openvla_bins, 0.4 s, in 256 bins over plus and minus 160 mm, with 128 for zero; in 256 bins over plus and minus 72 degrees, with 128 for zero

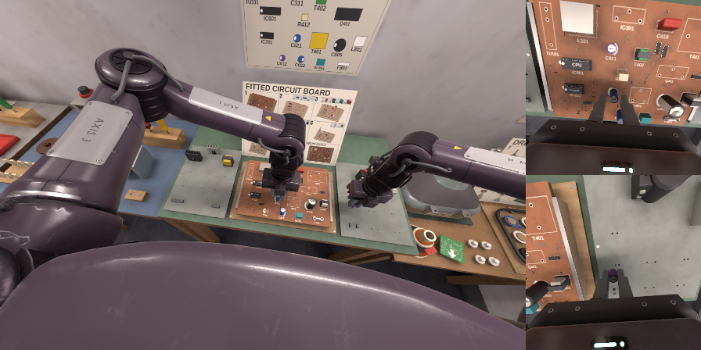R 324 101 620, 0 52 86, 99 13 -8, 15. L 55 66 616, 0 53 85, 99 12 -8, 27. Base. Camera 634, 0 -52 -85

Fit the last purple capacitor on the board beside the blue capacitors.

68 111 93 128 128 128 16 102 102 128 128 115 107 110 128 128 128
